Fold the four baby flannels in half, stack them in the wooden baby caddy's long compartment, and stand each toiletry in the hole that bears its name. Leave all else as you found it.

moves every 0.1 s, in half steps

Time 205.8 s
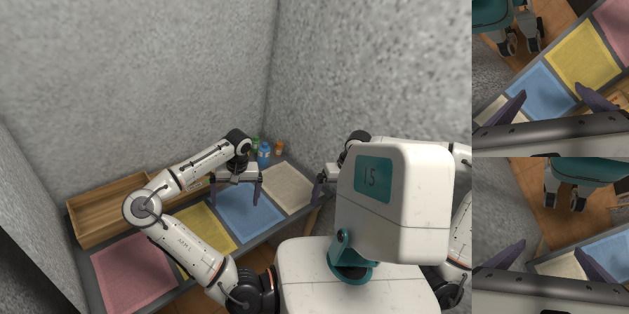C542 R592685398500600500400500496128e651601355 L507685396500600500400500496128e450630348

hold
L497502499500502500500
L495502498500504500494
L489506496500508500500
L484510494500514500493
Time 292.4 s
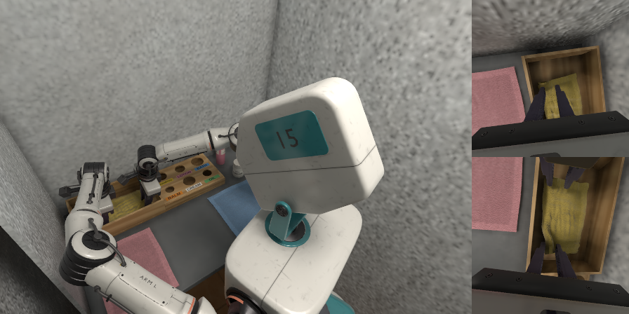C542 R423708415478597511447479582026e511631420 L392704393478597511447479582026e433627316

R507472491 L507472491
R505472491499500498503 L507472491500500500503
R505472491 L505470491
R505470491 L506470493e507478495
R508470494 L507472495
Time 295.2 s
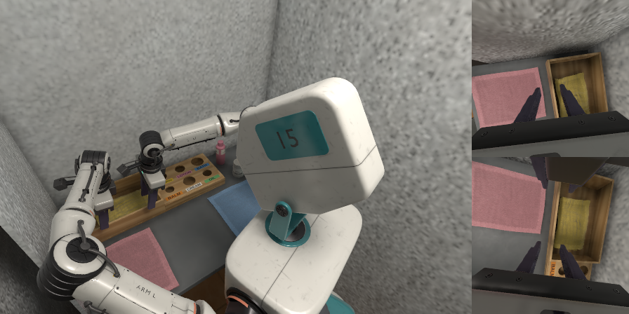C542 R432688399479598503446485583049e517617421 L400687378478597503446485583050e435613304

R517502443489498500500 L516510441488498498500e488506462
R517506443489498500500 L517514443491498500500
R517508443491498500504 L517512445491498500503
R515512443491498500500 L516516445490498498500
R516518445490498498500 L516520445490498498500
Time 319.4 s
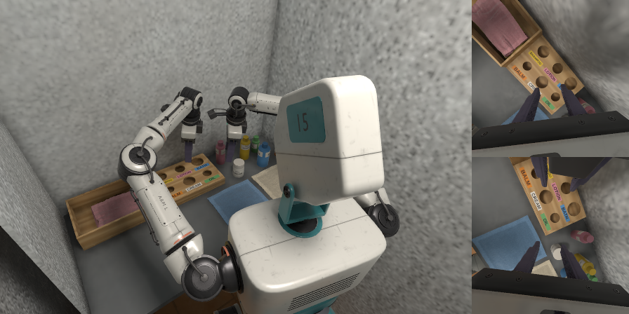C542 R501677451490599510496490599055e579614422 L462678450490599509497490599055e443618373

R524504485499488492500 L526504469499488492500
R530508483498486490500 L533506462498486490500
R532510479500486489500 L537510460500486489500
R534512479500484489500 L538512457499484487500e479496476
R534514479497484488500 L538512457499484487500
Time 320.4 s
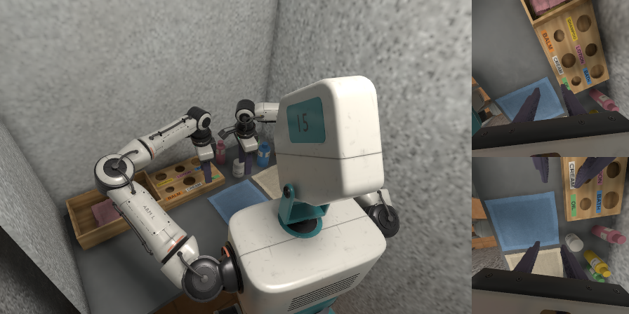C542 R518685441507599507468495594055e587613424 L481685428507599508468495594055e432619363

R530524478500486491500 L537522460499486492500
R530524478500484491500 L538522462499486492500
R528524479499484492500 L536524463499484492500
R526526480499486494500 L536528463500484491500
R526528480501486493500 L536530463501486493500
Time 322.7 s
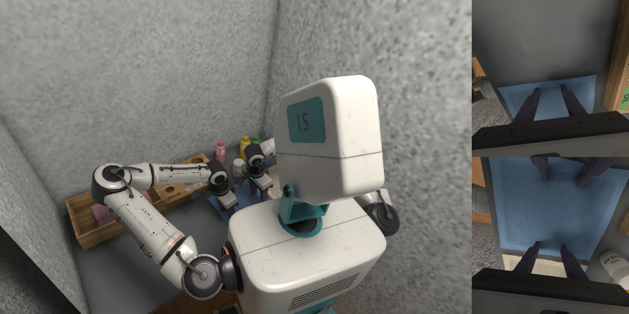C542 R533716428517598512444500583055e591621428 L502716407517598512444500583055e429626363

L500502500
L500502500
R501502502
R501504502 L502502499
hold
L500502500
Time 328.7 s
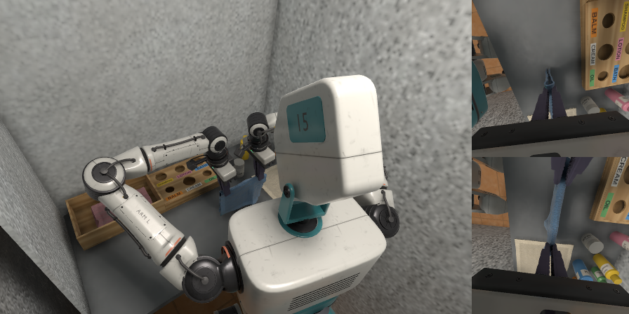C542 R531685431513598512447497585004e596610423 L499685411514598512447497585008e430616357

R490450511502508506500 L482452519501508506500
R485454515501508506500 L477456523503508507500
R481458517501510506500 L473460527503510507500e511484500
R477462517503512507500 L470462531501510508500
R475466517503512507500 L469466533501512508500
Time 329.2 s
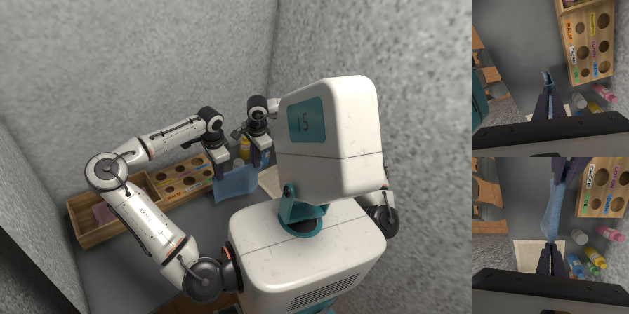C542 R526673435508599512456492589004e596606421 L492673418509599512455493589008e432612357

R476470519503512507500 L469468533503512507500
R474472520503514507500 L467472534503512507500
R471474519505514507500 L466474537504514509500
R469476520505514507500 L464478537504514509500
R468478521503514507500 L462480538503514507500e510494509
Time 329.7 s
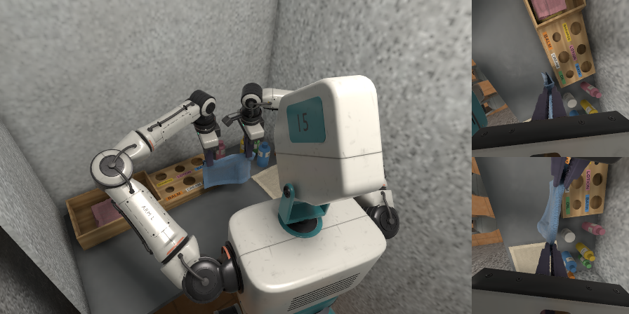C542 R518666440503599515468487594004e591605419 L482666428504599514468488594008e434612360

R468480521503514507500 L463480540503514507500
R468484521503514507500 L463482540503514507500
R468486521503516507500 L460486539503514507500
R468490521503516507500 L461488541503514507500
R466490521505516507500 L461490541504514509500
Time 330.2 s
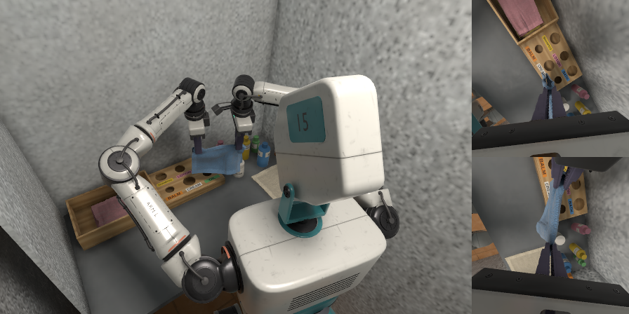C542 R509662446499599517483483597004e583605417 L472662440500599517482484597008e437612364

R466492523505516507500 L461494541506514508500
R468494521503514507500 L461494541505516507500
R471496519502514506500 L464496537502514506500e514500512
R475498517502512506500 L470498531502510506500
R483500512503508503500 L479498522502508506500
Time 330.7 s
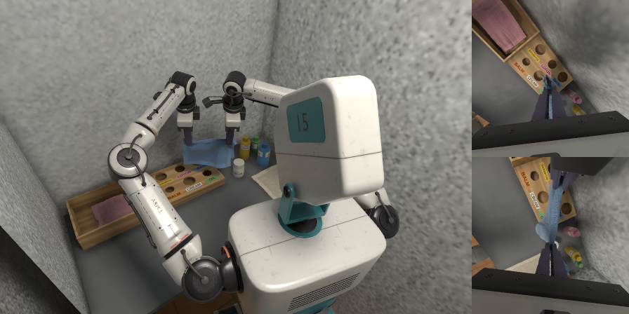C542 R500661451496598520496480598004e574607415 L463661449497598519496480598008e440613367

R491500508503506501500 L486500513502504504500
L492500506
L496500502503500501500
R503498501500500500500
hold
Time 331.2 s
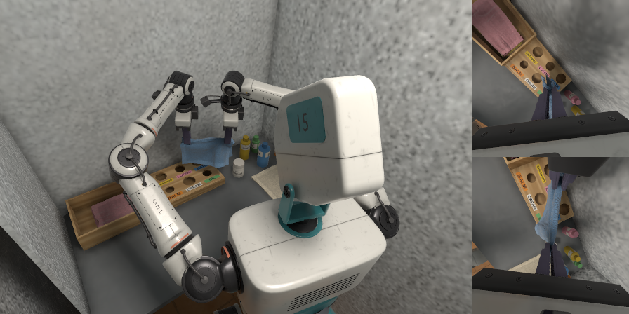C542 R499661452496598521498479598004e573607415 L462661451497598521498479598008e440614368

hold
hold
R504500498
hold
hold
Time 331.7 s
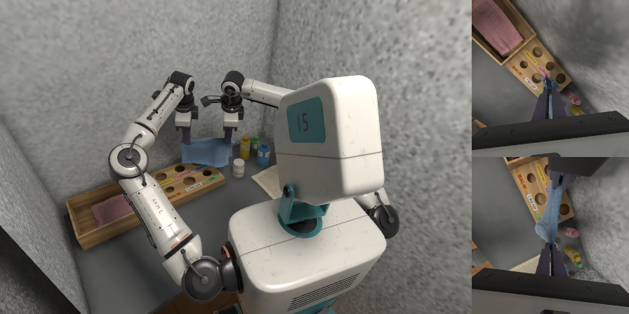C542 R499660452495598521498479598004e573607415 L462661451497598521498479598008e440614368

hold
hold
hold
hold
hold
B500500503
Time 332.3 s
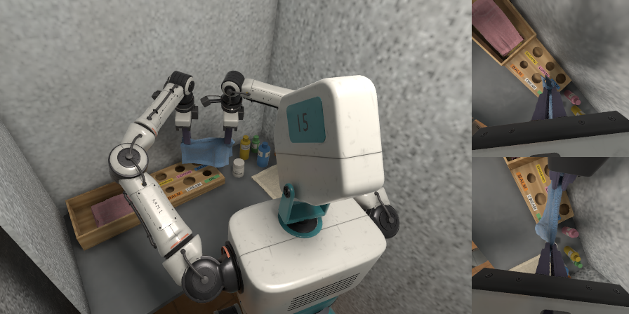C542 R499660452495598521498479598004e573607415 L462661451497598521498479598008e440614368

B500500512
B500500525
R499500498 B500500538
L495500498 B500500550
B500500559
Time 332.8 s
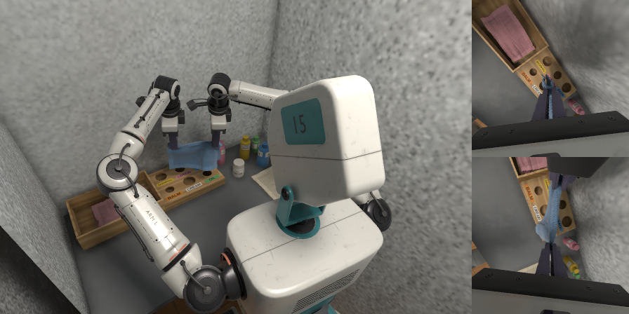C542 R485660446493598520487479597004e562607417 L448661440494598520487479597008e436614356

L497500497 B500500566
R502500499 B500500571
B500500573
B500500572
B500500568
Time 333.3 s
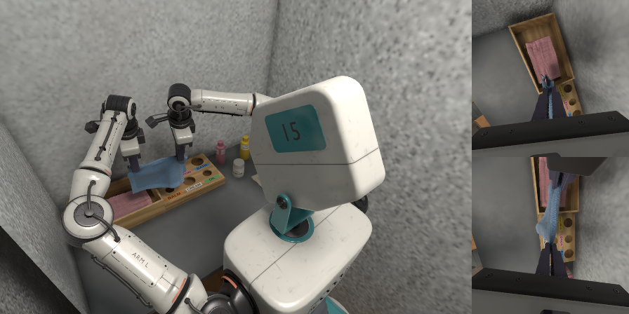C542 R455661424488598517462479590004e537607418 L421661409489598518461479590008e432614324

R503500501500498500500 B500500561
B500500552
B500500541
R505500502 B500500529
L501500502 B500500515
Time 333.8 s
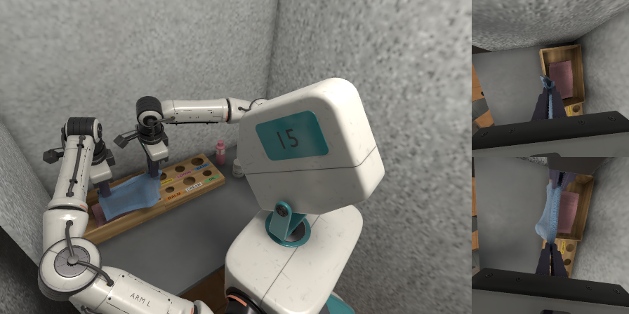C542 R439661406485598515446479581004e521607414 L408661384486598516445479581008e434614303

R504498505 L502500504498500501500
hold
hold
hold
hold
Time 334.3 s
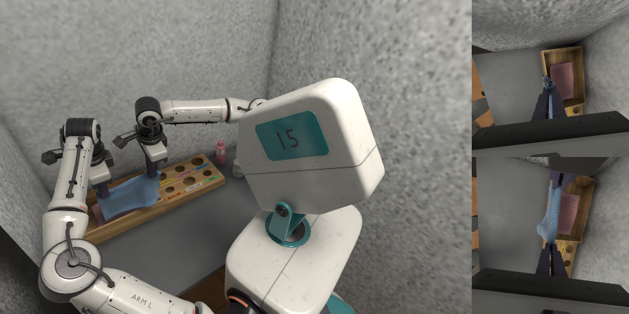C542 R439660406485598515445479581004e521607415 L408661384486598515445479581008e435614303

hold
R500500500500500500500 L500500500500500500500
hold
hold
hold
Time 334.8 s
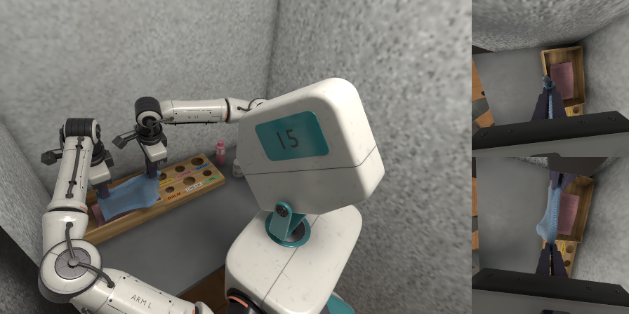C542 R438660405485598515445479581004e520607415 L408661384486598516445479581008e435614303

hold
hold
hold
hold
hold
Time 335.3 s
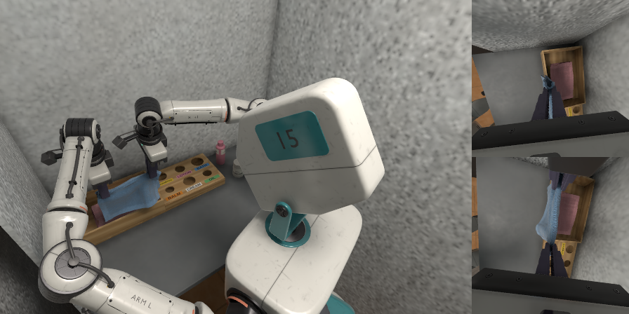C542 R439661405485598515445479581004e520607415 L408661384486598516445479581008e435614303

hold
hold
hold
hold
hold
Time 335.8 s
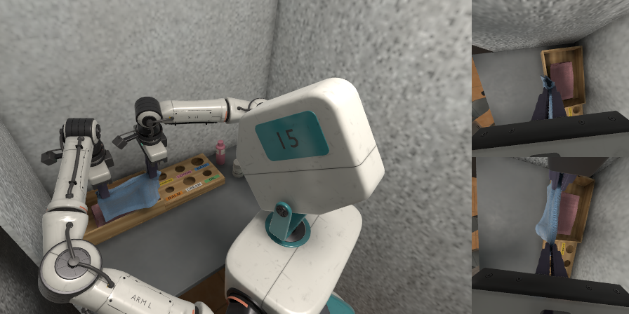C542 R439661405485598515445479581004e520607415 L408661384486598516445479581008e435614303

hold
hold
hold
hold
hold
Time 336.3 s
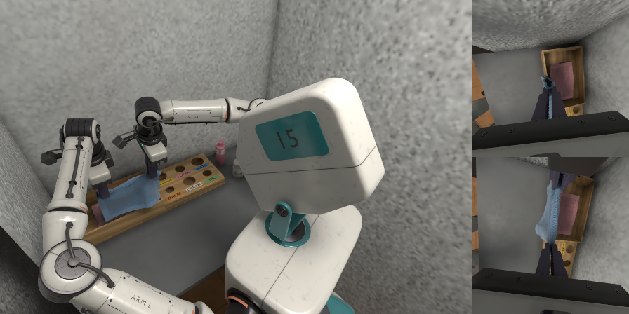C542 R439661405485598515445479581004e520607415 L408661384486598516445479581008e435614303

hold
hold
R497500503 L496500502501500502500
R494500507503500501500 L492500506
R488502512505500502500 L483502512503500503500
R481502517508500503500 L479504516507500506500
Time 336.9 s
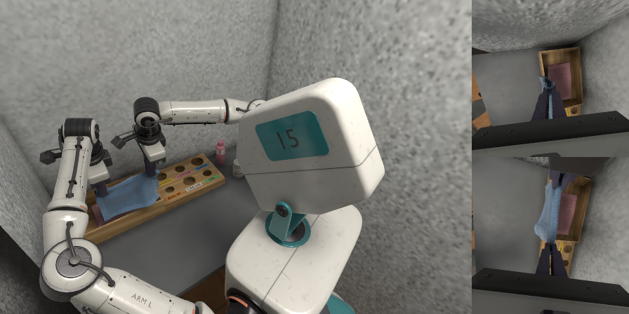C542 R436661407484597517446477581004e520608414 L405661386484597518445477580008e435614304

R475506522509500505500 L474506520508500508500
R472508525511500506500 L468508522508502508500
R470510526511500506500 L467510525508502508500
R472510525511500506500 L469510524508500509500
R473510527509500507500 L469512524508500509500
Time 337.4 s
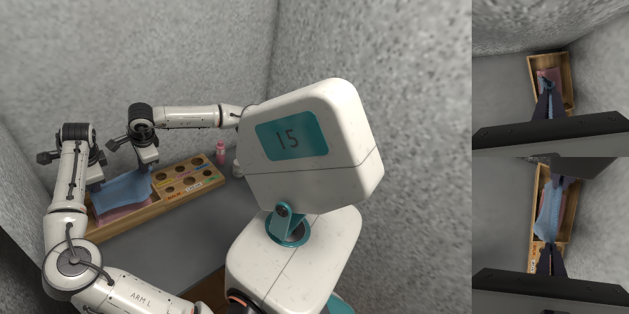C542 R429663414479594526447467578004e516610411 L398663392478594525448467579008e434617305

R473512527509500507500 L469512524509500507500
R473516527509500505500 L469516524508500508500e498508505
R474518525511500504500 L470520522508500508500e498506505
R474520525509500505500 L472520521507500506500
R475522524509500505500 L471522519507500506500
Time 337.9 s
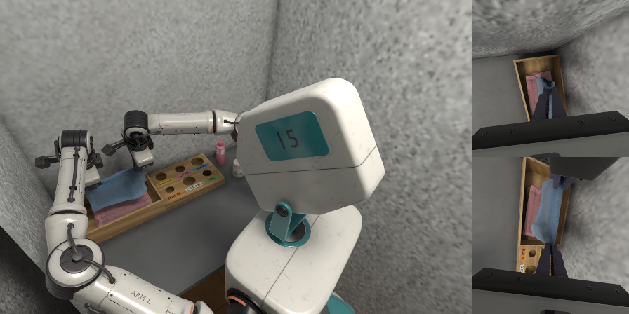C542 R421668420475591533449459576004e513614409 L390668399473591532450458576008e433620307

R477524523509502505500 L474526520505500507500
R477526523508502503500 L475528517504500505500
R478526525506500504500 L475526517505500507500
R478524525507500506500 L475526522508500508500
R480522528509500507500 L476524526509500507500
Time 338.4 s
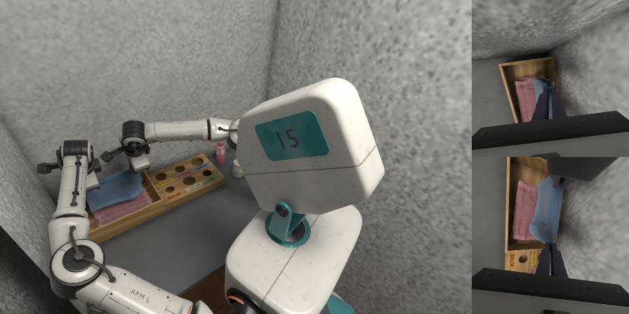C542 R415675426471588538451452573004e509620408 L384675405469587538453451574008e431625309

R480520530512500508500 L476522526509500507500
R480520530512502508500 L477520527510500509500
R482520529511502506500 L479520527510500509500
R489526520 L487528514504500505500
R498534510500500500500 L494536502498500501500
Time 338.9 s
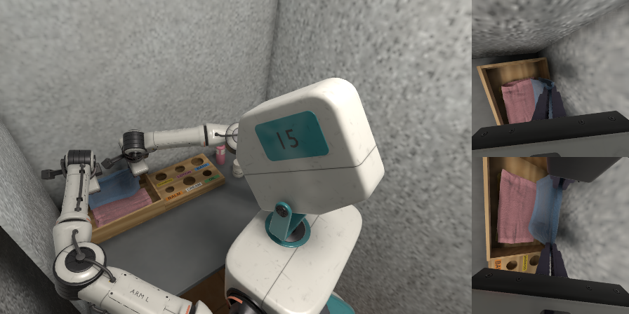C542 R411682432468583545454445569004e508624409 L380681411465583544456444570007e430630311

R504538500494500496500 L500538496492498497500e504506514
R508536492491500493500 L504538489488498492500
R513534486488500492500 L509532481488498492500
R515530480488500492500 L513532475488498492500
R518526477488500492500 L514528472488498492500
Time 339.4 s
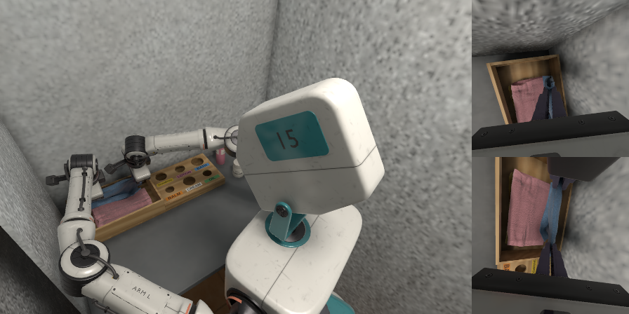C542 R414690428472589537450454574004e507628410 L382691407471589535452455575008e430633314

R520526476490500491500 L516526471488498492500
R520526476490500491500 L516526471488500492500
R520526476487500490500 L516528471488500492500
R520528476487500490500 L517528473488498492500
R520528476487500490500 L517528473486498493500
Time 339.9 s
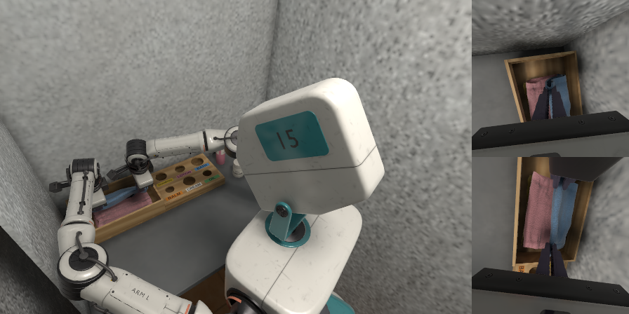C542 R418698421479594527447466578004e507630412 L387698400477594525448466579008e430634313

R520528476487500490500 L515528474486498493500
R518528477488502492500 L515528474488498492500
R517526479490502491500 L513526475488500492500
R516522482490500491500 L512522477489500494500
R512516488 L509516485
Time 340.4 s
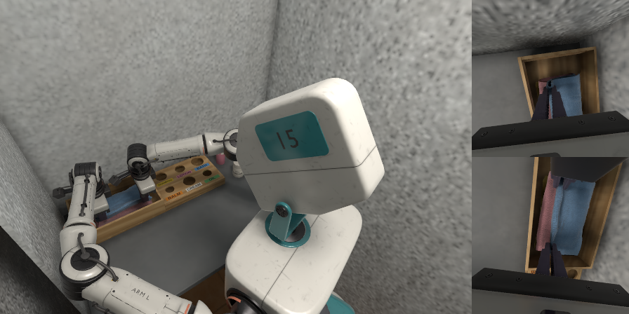C542 R422704415486597518445477580004e506633413 L391704394483597516446478581008e430636314

R508510494495500498500 L505510491495498498500e503498501
R503504497497500497500 L501506493e503494503
hold
R503500501
L499500498500500500500
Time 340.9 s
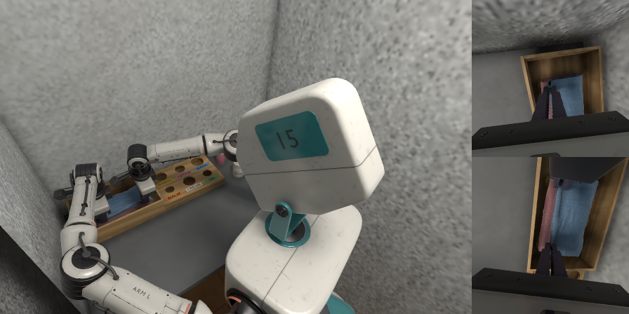C542 R423705415487598516445479581004e506634413 L392705393484598514446479581008e430636314

hold
L497500499
hold
hold
R503500501500500500510
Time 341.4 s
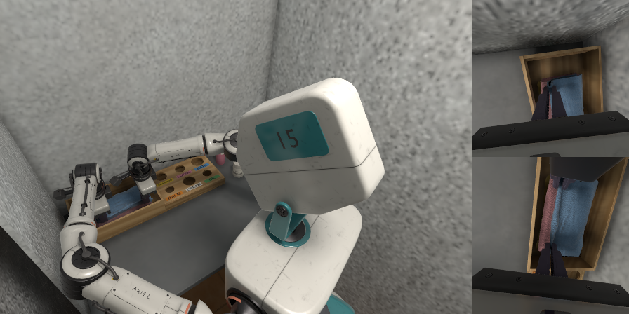C542 R423705415487598516445479581004e506634413 L392705393484598515446479581008e430636314

R503500501500500500504
R501500502499502498509 L499500498498500501505
hold
R502500499500500500513 L499500498500500500512
R504500498500500500500 L502500499
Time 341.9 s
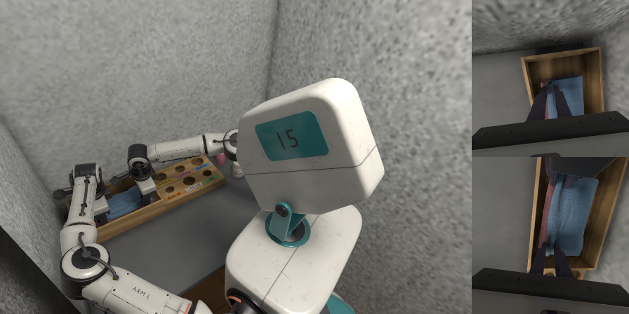C542 R423705415487598516445479581020e507634413 L391705393484598514446479581020e430636314

R502500499500500500507 L504500498500500500506
R503500497 L503500497
R505496496 L502496495
R504484494 L504482494
R503470492 L506470493
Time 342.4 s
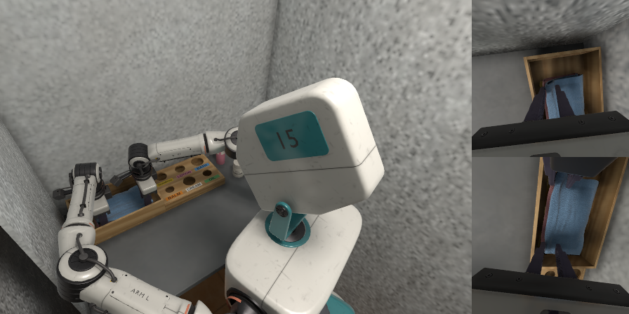C542 R424703414487598516445479581026e507632414 L392703392484598514446479581026e429635312

R505464491 L505464491
R508466492 L505466491500500500503
R508466492 L508466492500502500503
R507466491499500498505 L508464492500500500505
R508464492 L507464491498500501500
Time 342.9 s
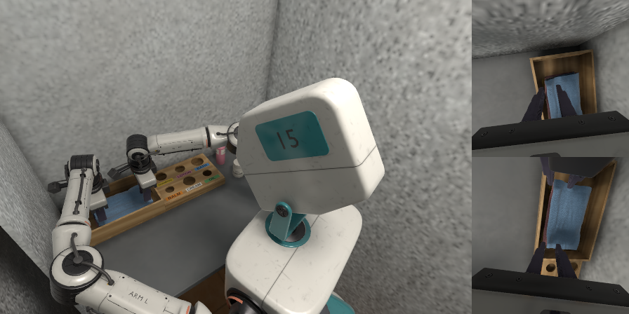C542 R426693411487598516445480581026e509627413 L394693389484598514446479581031e430630309

R509466492498500501508 L509466492497500499503
R512466493e512474503 L510468493497500499500e506478499
R512466493496500502513e511474504 L509468492496500502505
R514468492496500500500e513478505 L514468492
R517470493496500500505 L518470490497500499505
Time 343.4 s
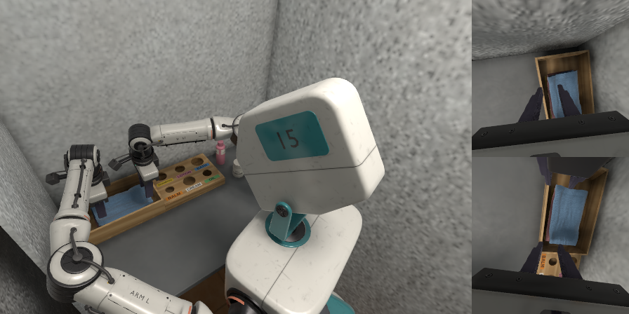C542 R429685409486598514445481582039e512621415 L397684387483598512446480582039e431625308

R521472493496500500500 L519472489495500498500
R525474492496500500506 L523472492496500500506
R527476493494500501500 L526476495497500499500
R528478494494500501504 L525478492497498497504
R526482495 L523482492497498497500
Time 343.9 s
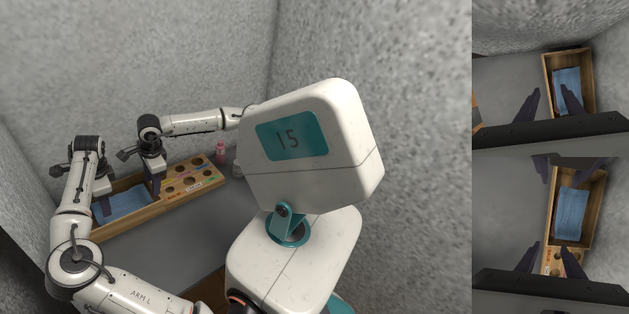C542 R436677407486599509445485582054e518615420 L403677385485598508445484582054e432621307

R524486494496500502500 L524486494496500500500
R516492497496500500500 L516492497497500499500
R511494500 L510494498
L504498498
hold
